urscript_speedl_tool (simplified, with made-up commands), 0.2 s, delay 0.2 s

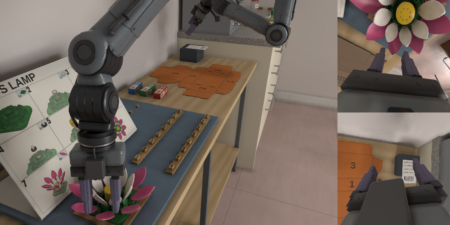R 112 304 1567, -48 79 39, 20 -33 92, 94. L -131 420 422, 0 98 -20, 100 1 5, 43. Base. Camera 512, 0 46 89, 100 0 0

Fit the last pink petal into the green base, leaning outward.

right: speedl(in_tool([0.000, 0.000, 0.000, 0.00, 0.00, 0.00]), a=5)
right: rq_move(0)
left: speedl(in_tool([0.080, 0.054, -0.122, -0.19, 0.25, -1.60]), a=5)
left: rq_move(139)
set_base([0.000, 0.000, 0.00])
